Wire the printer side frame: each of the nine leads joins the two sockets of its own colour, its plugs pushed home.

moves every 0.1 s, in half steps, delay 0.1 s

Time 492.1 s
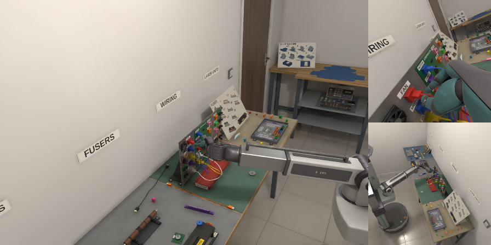C528 R506708583424542549554500584000t515540623i516562622m506537587r491531578l482533570e555693531

Ri500495499
hold
hold
R497502505i500496499
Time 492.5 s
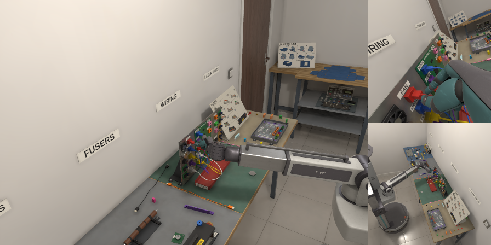C528 R506708583424542549554500584000t516540623i517557621m506537587r491531578l482533570e555693531

R491500508t499507499
R489500508t499508499i501496499
R489500508498498500500i501496499
R492500510494496503500i501496499
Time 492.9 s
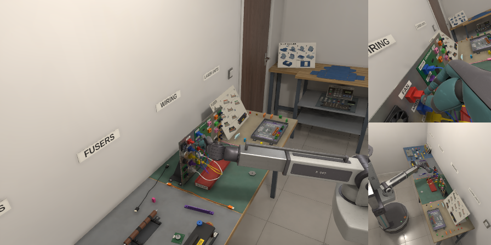C528 R504708584424542549554500584000t516541624i517555621m506538588r491531578l482533570e553693532

R492500510489494506500i500496499
R490500510491494506500i501496499
Rt500509496i500498499
R487504506t501516493i501492497m500498497r500499497l500499499
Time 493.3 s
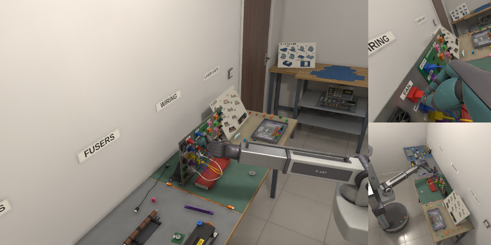C528 R504707584421542544551506586000t515540625i517553620m506538588r491531578l482533570e555692534

Rt502522490i502486494m500498496r500499496l501499496
Rt503524489i503484493m500498496r500499496
Rt503523490m501498496r500499496l502500496
Rm501498496r500499496l502500496
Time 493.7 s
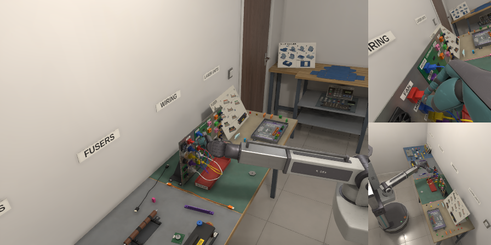C528 R504707584421542544551506586000t514541624i517553620m506538586r492530575l482532567e555692534

Rm501498496r500499496l501500496
Rm500498496r500499496l501499496
Rm500498496r500499496l500499496
Rm500499497
R493502505t502519491i502487495l500500499
R498500502t501504496i500499500m500498500r500501503l500500504
R500500502500500500500t501489498i498512502l499501509
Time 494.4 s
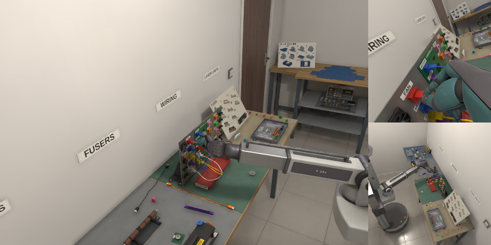C528 R504707584421542544551506586000t514542624i517553620m506538582r492529569l483531559e555692534

R500498502t501486499i498516503m500498505r499503506l499501507
R504494499t500485499i497519503r499502505
R511486496t500492500i499509501m500500503l500501502
R520474498i500502500r500500502l500501502
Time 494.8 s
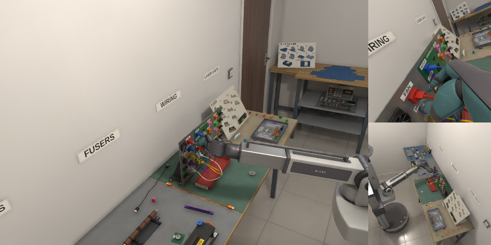C528 R505706584421542544551506586010t515527622i515569623m506536587r491531576l482531567e556690534

R526466508r500500502l500501502
R532472529502502500500t500501500i500499500l500501502
R537486550504502497500l500500503
R540498564506502497500
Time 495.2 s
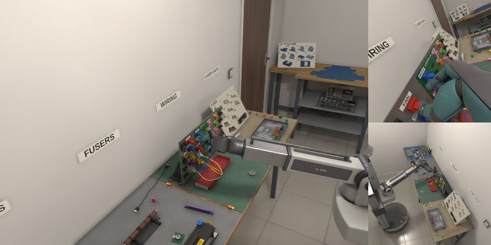C528 R511700587421542545552505585011t515526622i515569623m506536587r491531578l482532569e562686538

R540504566508504497500
R533514557506504497500
R518526543504502497500
R505532526
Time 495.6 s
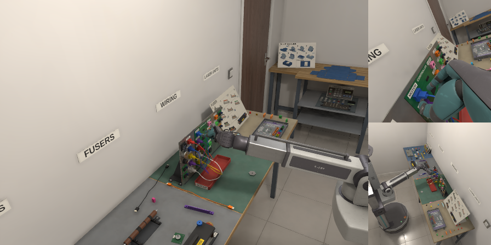C528 R519702600423542548553501585010t515527622i515569623m506536587r491531579l482532571e568690546

R499530514500502500500
R497520507
R497508505
hold
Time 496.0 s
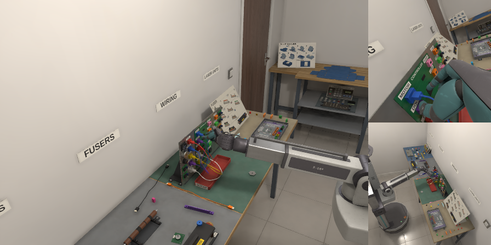C528 R519708603424542549554500584010t515527622i515569623m506536587r491531579l482532571e567693548

hold
R500500500
hold
R498500498500502500500t500501500i500498500
Rt500504500i501495499
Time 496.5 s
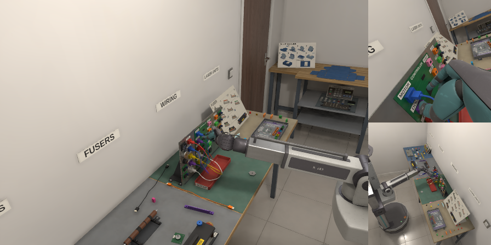C528 R519708603424542549554500584010t515527622i515568623m506536587r491531579l482532571e567693547

Rt500504500i501495499
Rt500504500
Rt500504500i500501500
Rt500504500i499503501
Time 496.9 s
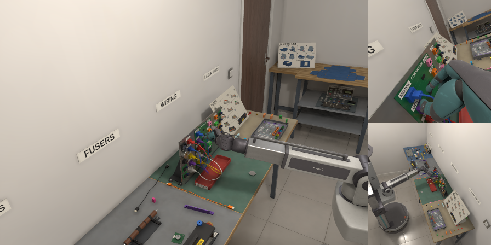C528 R518708603424542550555500584003t515531622i516563622m506536587r491531579l482532571e567693547

Rt500504500
Rt500504500i500501500
Rt500504500i501497499
hold
